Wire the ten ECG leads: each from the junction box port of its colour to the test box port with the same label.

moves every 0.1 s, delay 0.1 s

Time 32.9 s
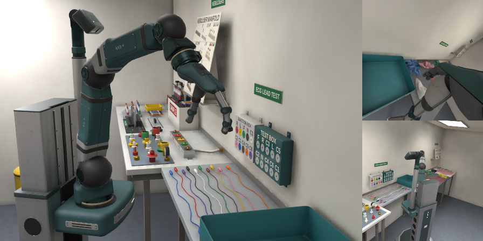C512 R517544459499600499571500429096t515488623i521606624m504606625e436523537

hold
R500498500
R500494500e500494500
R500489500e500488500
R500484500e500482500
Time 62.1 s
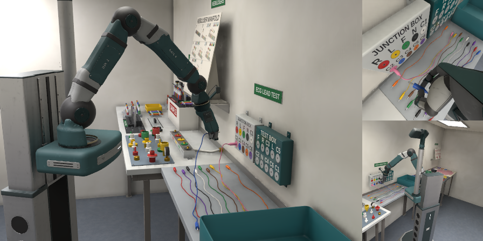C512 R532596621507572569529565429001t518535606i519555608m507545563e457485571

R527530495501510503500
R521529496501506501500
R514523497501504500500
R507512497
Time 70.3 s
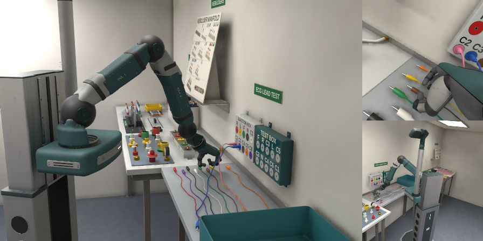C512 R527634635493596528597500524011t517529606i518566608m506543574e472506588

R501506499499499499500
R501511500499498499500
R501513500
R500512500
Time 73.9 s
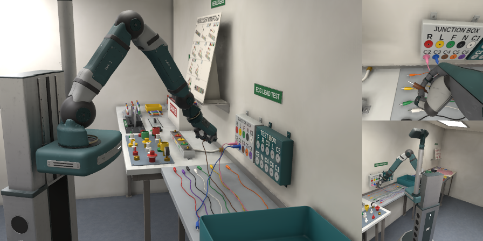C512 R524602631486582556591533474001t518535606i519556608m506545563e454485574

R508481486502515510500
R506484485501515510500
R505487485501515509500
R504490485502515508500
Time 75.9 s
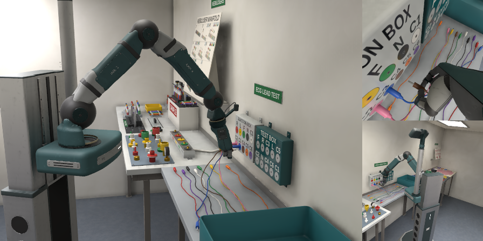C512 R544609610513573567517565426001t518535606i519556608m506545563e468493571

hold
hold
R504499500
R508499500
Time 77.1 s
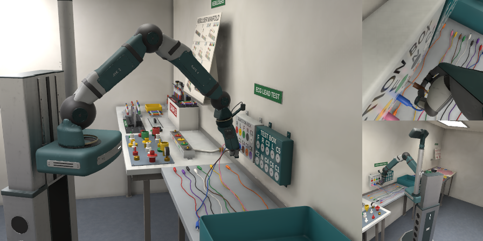C512 R551609611513573567517565426001t518535606i519556608m506545563e472497572

hold
hold
hold
R502500501500501501500t501510495i502490494m500500501
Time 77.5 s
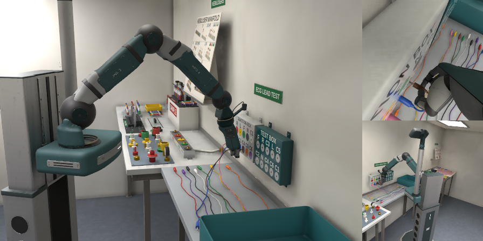C512 R552609611514573566515565425001t518535606i519556608m506545563e472497572

R504499502500502502500t502516491i503485490
R505499502t502517491i502484489
R507499503500500500500i501483489m500500499
R508499503t504517491i503483489
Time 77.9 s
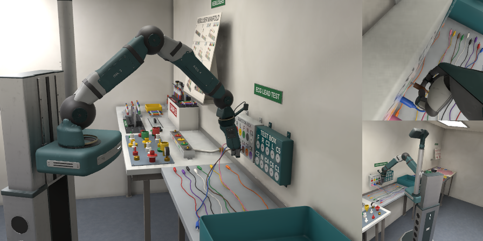C512 R554608612514574566513565425000t517536605i519556608m506545564e474499572

R508500502
R508499502t504517490
R508500502
R508500503
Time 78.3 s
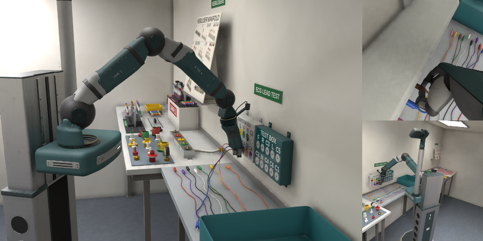C512 R555608612514574566513565425000t516536605i519556608m506545563e475500573

R506500502
R507499502
hold
R507500502
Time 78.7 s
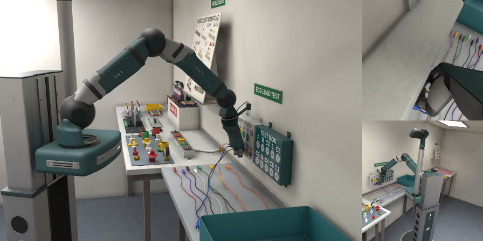C512 R556608612513574566513565425000t516536605i519556608m506545563e475500573

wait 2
R505499502t502509496i502491495
R501498501t501500500i500499500
R497493496t500498500i500502500
R492487492500498499500t500495501i499504499
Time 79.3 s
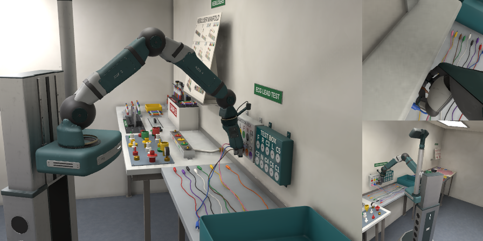C512 R555607612514574566513565425001t516535606i518557609m506545563e474499572

R483480493500494497500t500493499i499509499m500499503
R476476496500490494500t501495501m500499506
R476478503500487493500i499505500m500500506
R478482509499485492500i500501500m500500506
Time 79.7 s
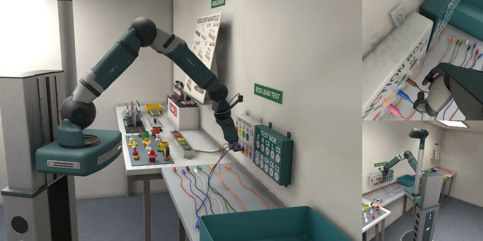C512 R547598610511573568528563428011t517529606i517566608m506544568e464489569

R481487513499485492500m500500506
R483490514499485492500
R486492515499485491500
R487494516499485491500
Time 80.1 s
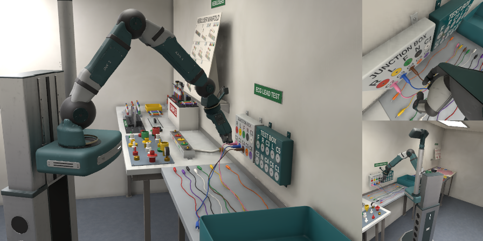C512 R540594615506573569548558434011t517528607i518566608m506543574e458485568

R488495517499485491500
R488497517498485491500
R489498518498485490500
R490500518499485490500
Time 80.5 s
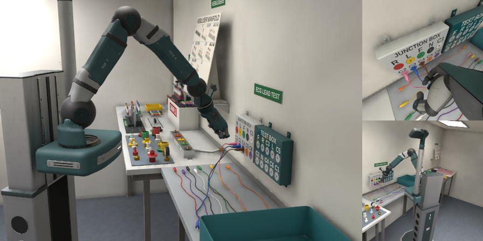C512 R534592622500574567572547449011t517528607i518566608m506544574e453483569

R491503519499486490500
R492505519498486490500
R492508519498486490500
R493510519498487489500
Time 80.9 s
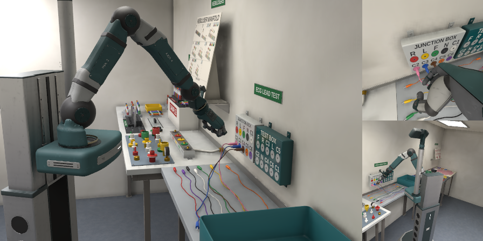C512 R531594629497576565585536462011t517528607i518566608m506544574e453483571

R494514519499487488500
R494518520499487488500
R496523521498487488500
R499528521498488488500
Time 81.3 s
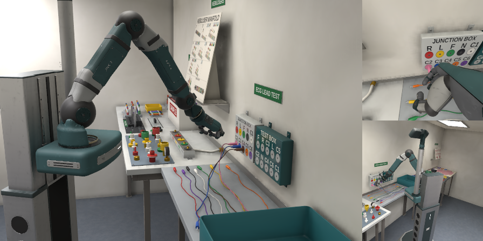C512 R529602638498578562597517482011t517528607i518566608m506544574e457488578

R504535520499489488500
R508540519499491488500
R516543515498493491500
R524543510498497494500
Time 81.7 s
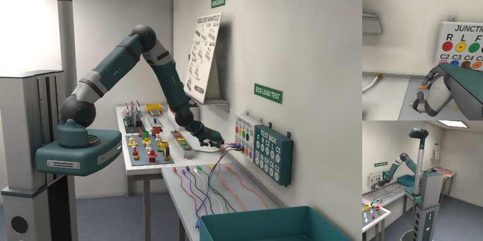C512 R531616646501580560600502495011t517528607i518566608m506544574e465497585

R529538503498500497500
R531531498498502500500
R528522496499503501500
R522514495499503501500
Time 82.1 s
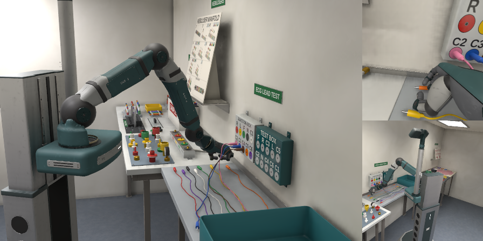C512 R544632647504582558600499495011t517528607i518566608m506544574e477515591

R512507495
R505502497
hold
hold
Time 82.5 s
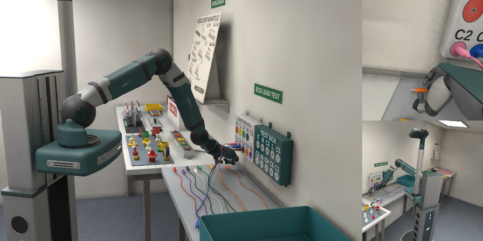C512 R548634646504582557600500493011t517528607i518566608m506544574e479518590

R503506501
R505512503
R504514503
R501511501
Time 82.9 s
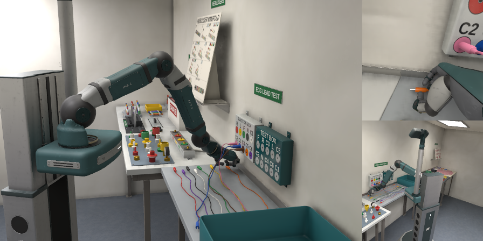C512 R549637647504582557600500493011t517528607i518566608m506544574e480520591

R499506499497498500500
R497502498494496501500
R497500497492494501500
R496499497490492500500
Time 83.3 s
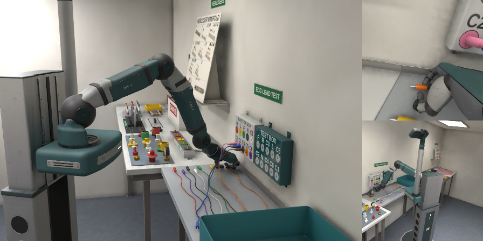C512 R548640646500586551600500499011t517528607i518566608m506544574e480522592

R497499497489491499500
R497499497490491499500
R500501497492493500500
R503503498494495500500
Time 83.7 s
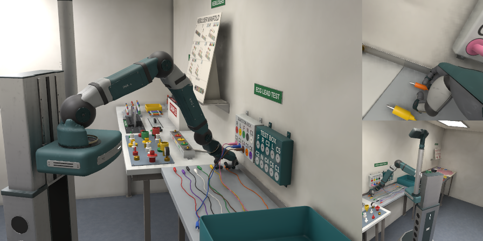C512 R547640645496592538599500511011t517528607i518566608m506544574e480520591

R503503500
R502501500499499500500
hold
hold
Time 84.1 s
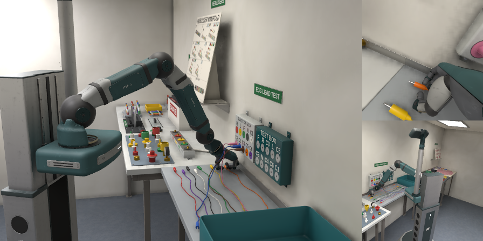C512 R548641644495593535599500514011t517528606i518566608m506544574e480521591

hold
hold
Rt500505500i500495500
hold
Ri500495500
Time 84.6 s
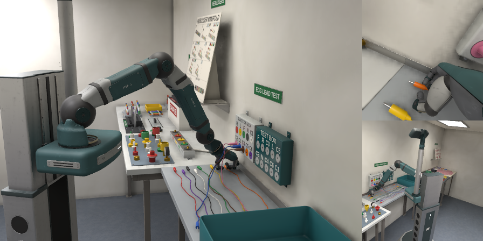C512 R548641644495593535599500514008t518531606i518564608m506544574e480521591

Ri501495500
Ri501495500
Rt500502500i501495500
Rt499500500i500499500
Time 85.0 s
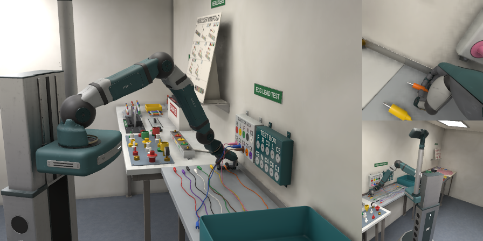C512 R548641644495593535599500514002t518533606i519558608m506544574e480521591

Rt500501499i500498499
Rt500503498i500496497m500500497
Rt501505497i501495496
R496496500i501495497m500500497
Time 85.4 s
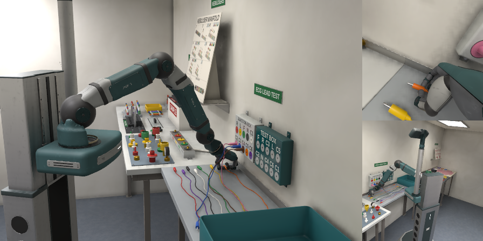C512 R548641644495593535599500514001t518534606i518557608m506544573e480521591

R490489498501500500500t501504499i501496499m500500497
R482480496502501501500t500502500i500498501m500500497
R473473495504503502500i500498500m500500497
R468469493506506504500i500497499m500500497
